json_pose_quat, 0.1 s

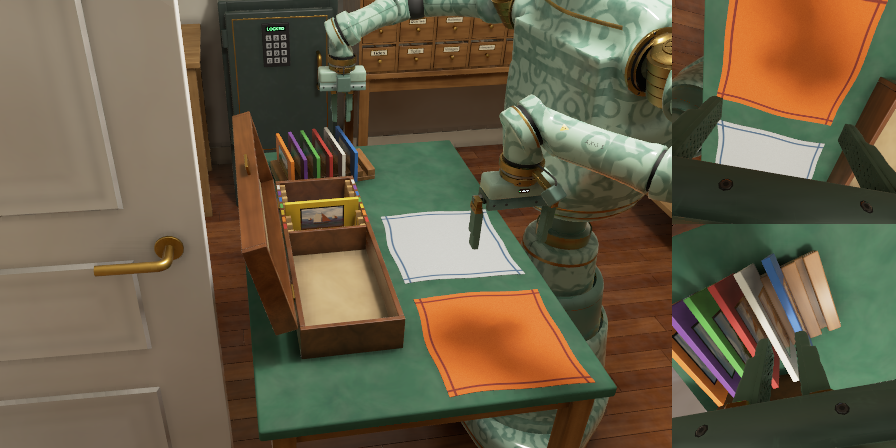R 425 -379 972, 2 4 -100, -97 24 -1, 22. L 368 274 1018, -1 -1 -100, 98 -18 -1, 110. Base. Camera 965 1039 1657, -29 -78 -55, -94 35 0
{"right": {"position": [0.425, -0.379, 0.972], "rotation": [0.021, -0.615, 0.788, 0.009], "gripper": 0.022}, "left": {"position": [0.368, 0.274, 1.018], "rotation": [0.002, 0.769, 0.639, -0.007], "gripper": 0.110}, "base": [0.000, 0.000, 0.000]}

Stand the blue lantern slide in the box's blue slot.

{"right": {"position": [0.415, -0.407, 0.973], "rotation": [0.016, -0.676, 0.736, 0.012]}}
